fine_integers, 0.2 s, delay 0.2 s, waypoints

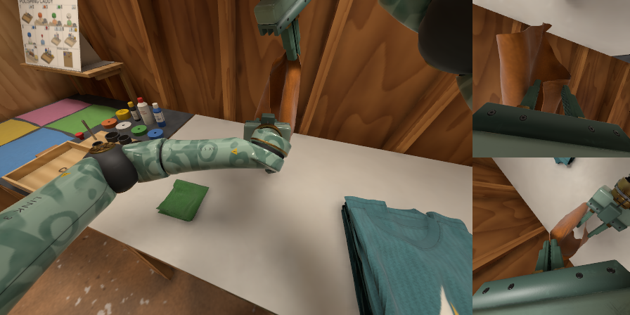R 620 -131 1224, 26 -43 -87, -57 66 -49, 3. L 623 -91 1039, 95 -15 -27, 15 99 -2, 41. Base. Head 0 43. Camera 179 0 1307, 73 0 -68, 0 -100 0
62039,-13050,122370,-9987,27684,-7691,258,62330,-9139,103906,1278,18424,-1257,4132,0,0,0,-7,7484

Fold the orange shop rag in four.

62034,-13053,122372,-10068,27621,-7677,0,62330,-9339,103906,1288,18524,-1245,3132,-5,10,1,-7,7447
